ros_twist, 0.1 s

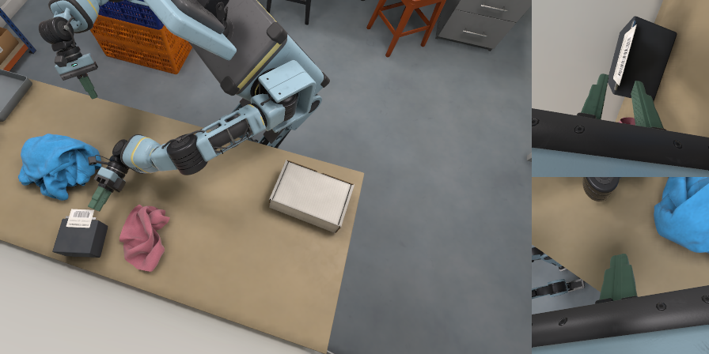R 578 -161 956, 7 57 -82, 99 -13 0, 0. L 752 157 837, 82 57 -9, -2 -13 -99, 32. Base. Camera 472 742 1848, -23 -33 -92, -84 55 1

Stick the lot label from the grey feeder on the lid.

right_twist: {linear: {x: 0.000, y: 0.000, z: 0.000}, angular: {x: 0.00, y: 0.00, z: 0.00}}
right_gripper: {position: 0.000}
left_twist: {linear: {x: 0.040, y: 0.026, z: -0.004}, angular: {x: 0.00, y: 0.00, z: 0.04}}
left_gripper: {position: 0.032}
cmd_vel: {linear: {x: 0.000, y: 0.000}, angular: {z: 0.00}}
